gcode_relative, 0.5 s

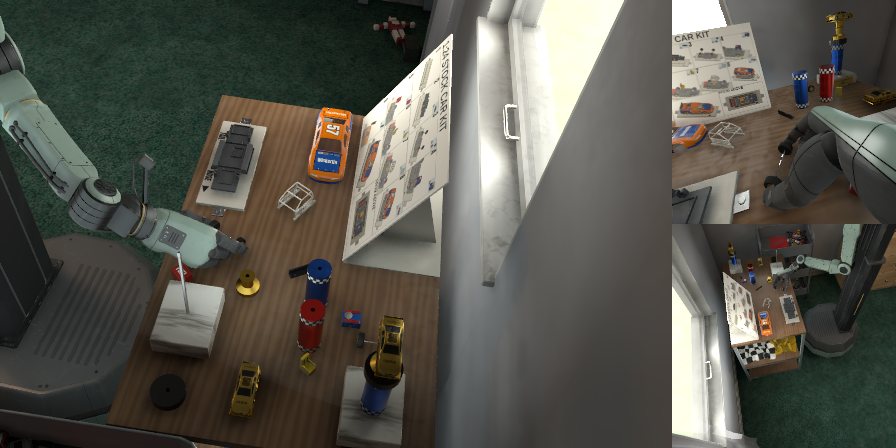R 488 -65 801, 31 62 -72, 90 -45 0, 49, tips 20 9 149, 20 103 151, 8 52 88, -13 48 78. Camera 760 -844 1850, -5 63 -77, 98 18 9

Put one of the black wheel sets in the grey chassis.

G91 G1 X0.3 Y0.2 Z-0.6 A0.0 B0.0 C0.0 S58.9
M100 (thumb) 0.0 -6.8 -0.1
M100 (index) -0.2 4.2 -0.7
M100 (middle) 0.0 -0.2 2.5
M100 (ring) 0.0 -0.2 2.3
